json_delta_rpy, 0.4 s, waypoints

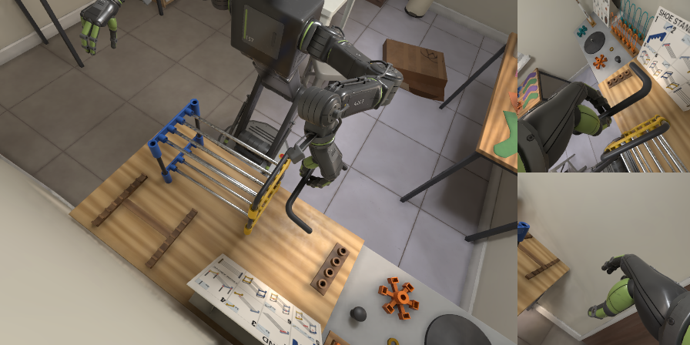R 493 -362 398, 43 0 -90, 89 17 42, 82, tips 15 -1 125, 24 95 126, 6 95 126, -10 40 66, -22 39 59. L 523 413 440, 1 -26 -97, 2 -97 26, 10, tips 14 -35 124, 23 -60 125, 6 -60 125, -10 -43 56, -22 -42 51. Base. Camera 880 420 1037, -43 -17 -89, -55 83 11

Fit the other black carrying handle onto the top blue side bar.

{"right": {"position": {"x": -0.2, "y": -0.4, "z": 0.6}, "rotation": {"roll": -0.3, "pitch": -0.1, "yaw": 0.1}, "grip": 0.87, "thumb": {"thumb_x": -0.6, "thumb_y": -0.5, "thumb_z": 0.0}, "index": {"index_x": 0.0, "index_y": 0.5, "index_z": -0.2}, "middle": {"middle_x": 0.2, "middle_y": -0.4, "middle_z": 0.1}, "ring": {"ring_x": 0.2, "ring_y": -0.3, "ring_z": -0.7}, "little": {"little_x": 0.3, "little_y": -0.2, "little_z": -0.5}}, "left": {"position": {"x": -1.0, "y": -98.1, "z": 0.1}, "rotation": {"roll": -16.8, "pitch": -0.4, "yaw": 0.2}, "grip": 0.00, "thumb": {"thumb_x": 1.5, "thumb_y": -21.8, "thumb_z": -8.1}, "index": {"index_x": -1.5, "index_y": 11.6, "index_z": -4.3}, "middle": {"middle_x": -0.6, "middle_y": 10.8, "middle_z": -5.2}, "ring": {"ring_x": -0.1, "ring_y": -0.2, "ring_z": -0.1}, "little": {"little_x": 0.5, "little_y": 0.4, "little_z": 0.3}}}
